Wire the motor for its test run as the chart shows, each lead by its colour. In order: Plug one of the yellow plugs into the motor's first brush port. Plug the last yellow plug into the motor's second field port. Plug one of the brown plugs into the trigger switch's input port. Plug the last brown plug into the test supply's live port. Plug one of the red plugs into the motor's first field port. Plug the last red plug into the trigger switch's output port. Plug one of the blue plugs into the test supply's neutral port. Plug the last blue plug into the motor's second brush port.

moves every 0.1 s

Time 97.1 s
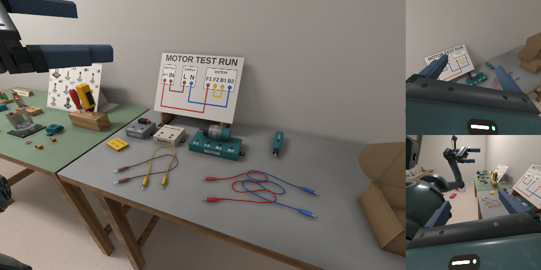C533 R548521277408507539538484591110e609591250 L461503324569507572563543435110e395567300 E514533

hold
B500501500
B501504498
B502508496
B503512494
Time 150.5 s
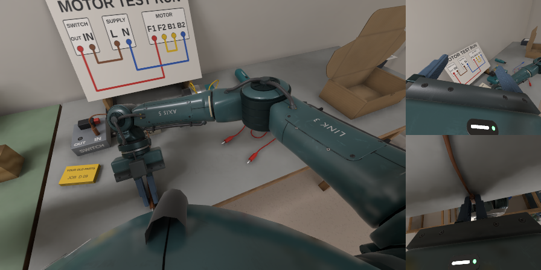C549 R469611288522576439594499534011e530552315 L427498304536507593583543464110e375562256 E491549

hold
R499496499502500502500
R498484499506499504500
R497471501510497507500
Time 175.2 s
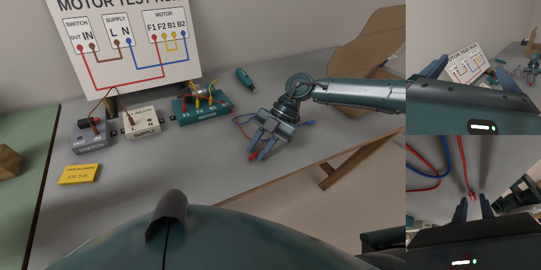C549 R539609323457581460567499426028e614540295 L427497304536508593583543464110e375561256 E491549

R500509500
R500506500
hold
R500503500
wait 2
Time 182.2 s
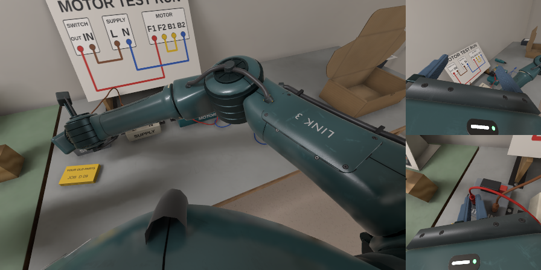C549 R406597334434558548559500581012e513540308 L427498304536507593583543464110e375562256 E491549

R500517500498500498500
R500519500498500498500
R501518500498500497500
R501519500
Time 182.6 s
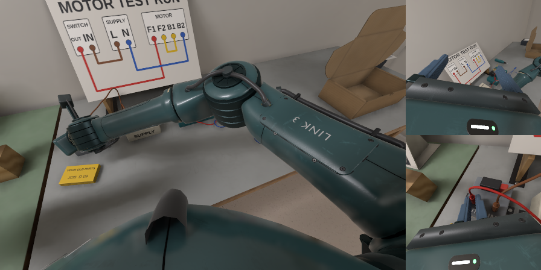C549 R406599335434558548559500581012e512542309 L427498304536507593583543464110e375562257 E491549

hold
hold
hold
R501509500497501497500
R501500500498501499500
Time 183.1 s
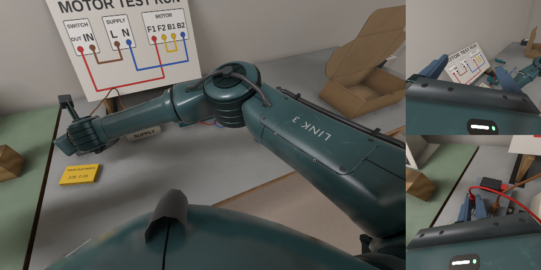C549 R406599335434558548559500581012e513542309 L427498304536507593583543464110e375562257 E491549

R501498500
hold
hold
hold
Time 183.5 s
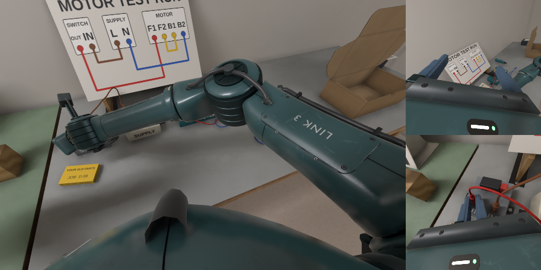C549 R406599334435559548559500581012e513542308 L427498304536507593583543464110e375561256 E491549

R501498500500500500516
hold
hold
hold
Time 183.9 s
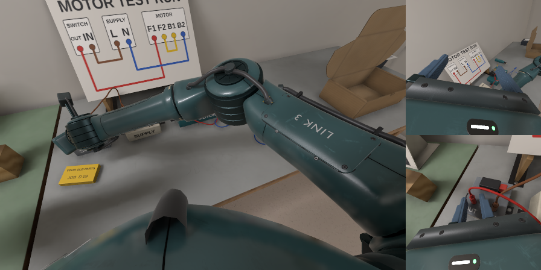C549 R406598334435559548559500581028e514541308 L427498304536507593583543464110e375561256 E491549

R501499498
R510494493501500498500
R521488488501499495500
R536485488502499491500e522469512
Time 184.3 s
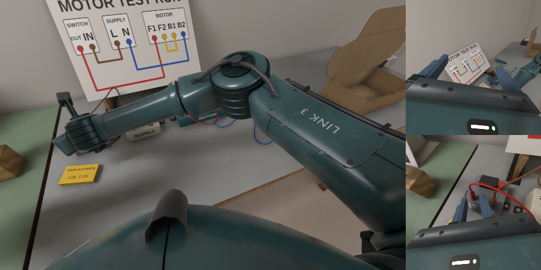C549 R411596332436561548559498581028e517538310 L427498304536507593583543464110e375561256 E491549

R547485490502499488500e527463512
R554489496502499486500e532464511
R556494502502498485503e534469509
R558497507501498484500e534472507
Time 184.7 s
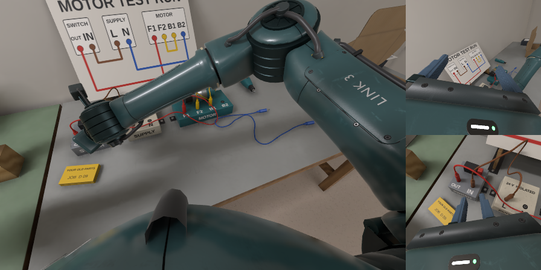C549 R432591330448570549555484582031e529523315 L427498304536507593583543464110e375561256 E491549

R558498509501498484500e533473504
R557499510501497484500
R558500511500497483503
R558499511500497483500
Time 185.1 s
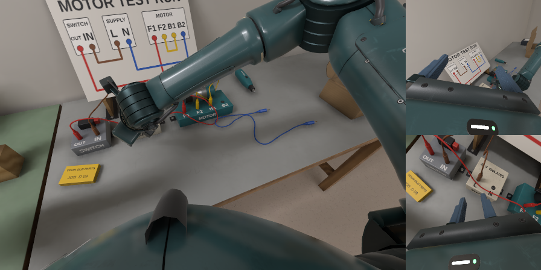C549 R456590334463579548547472583034e544514316 L427498304536507593583543464110e375561256 E491549

R558499511500497484500e533479496
R558499510499497484500e532480494
R559498510498497484503e533483493
R558498510498496484500e533486493
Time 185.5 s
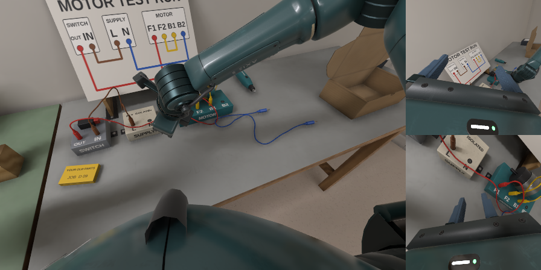C549 R480589338479586546536463586037e558505314 L427497304536507593583543464110e375561256 E491549

R558499511498496484500e531488492
R557499511498496484500
R558498511497496484503
R558498510497496484500
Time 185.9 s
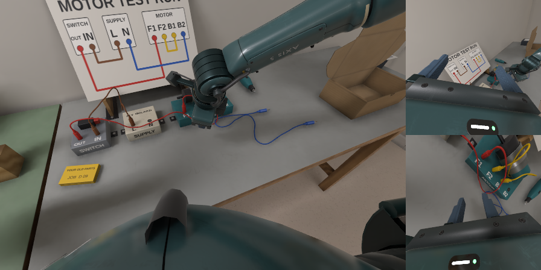C549 R504588342496590542521459589040e572502311 L427498304536507593583543464110e375561256 E491549

R558498510496496484500
R557498510496496485500e533508492
R557498511496496485500e538517494
R558499510495496485500e536520493
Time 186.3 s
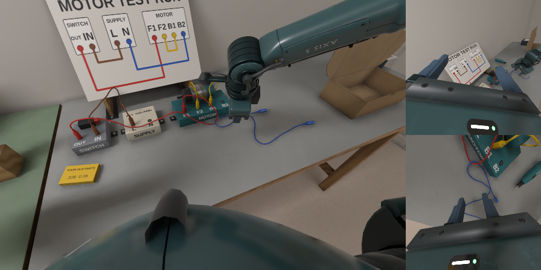C549 R529587347514592538507461592040e586504307 L427498304536507593583543464110e375561256 E491549

R557499510494496485500e532520492
R557498510494496485500e531520490
R557498511494496485500e527515489
R557498511494496485500e524515489
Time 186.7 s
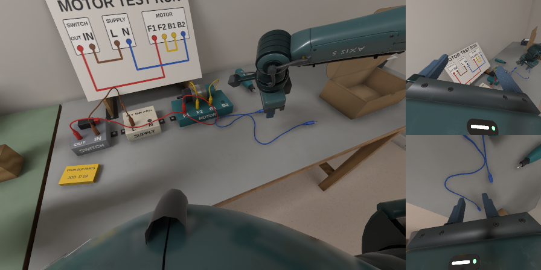C549 R553587351531590531493469595040e600512303 L427498304536507593583543464110e375561256 E491549

R557499511493496485500e521514489
R556501510492496486500e519516490
R556505510492496486500e515514492
R554513510491496485500e509512496
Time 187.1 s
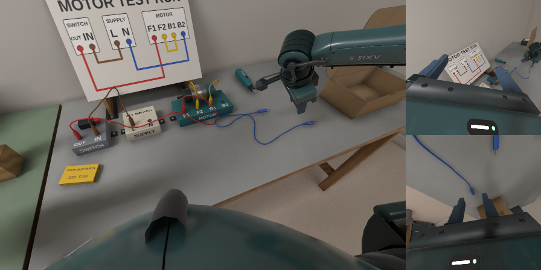C549 R577587355547585524483483597040e608519298 L427498304536507593583543464110e375561256 E491549

R549520509491496486500e505517500
R538523507492497488500e502517503
R525522505494498491500
R513515503497499495500
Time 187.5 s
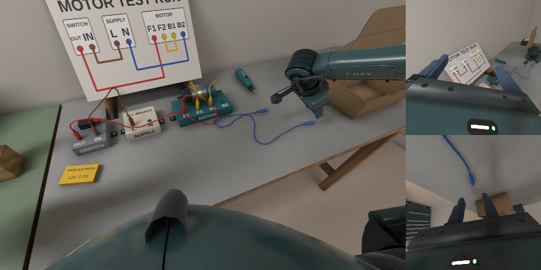C549 R593596358561578516476498597040e609525299 L427498304536507593583543464110e375561256 E491549

R507509502499499498500e500509502
R503504501500500499500e502509500
Re501507500
hold
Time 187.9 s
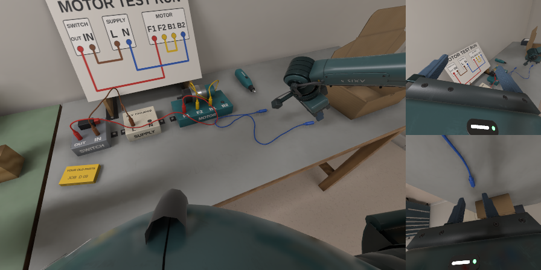C549 R595599359562577516476500597040e609528300 L427498304536507593583543464110e375562256 E491549

hold
hold
hold
R502509502500500500489
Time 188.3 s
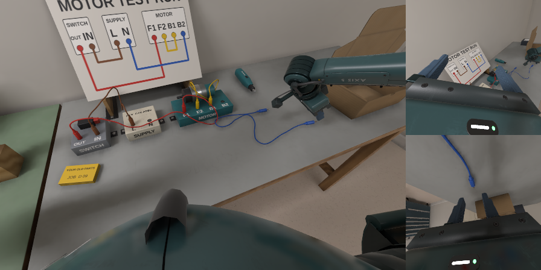C549 R595598359562577516476499597040e609528300 L427497304536507593583543464110e375561256 E491549

R504518503
R505523503499501500500
R504523503
R503519502
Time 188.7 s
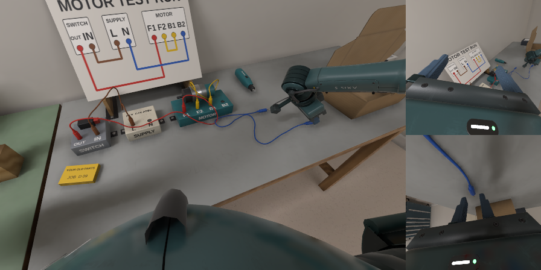C549 R597607360563577514477500597029e607531302 L427497304536507593583543464110e375561256 E491549

R502514500
R500509500
R500506500
hold
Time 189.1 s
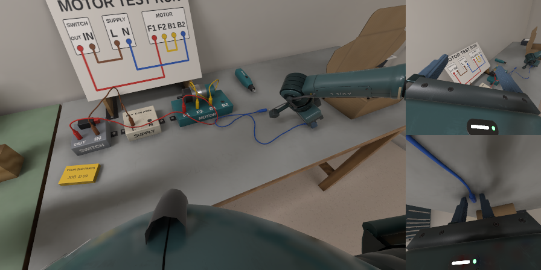C549 R597611360563576515477500597029e607533303 L427497304536507593583543464110e375561256 E491549

R500504500
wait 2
R500504500500500501471
hold
R500504501
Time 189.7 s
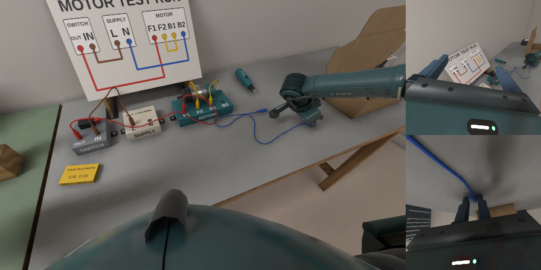C549 R597610360563576514477500597015e607533303 L427497304536507593583543464110e375561256 E491549

R500504502
hold
hold
R499497501501500502500
R498484500501502506500
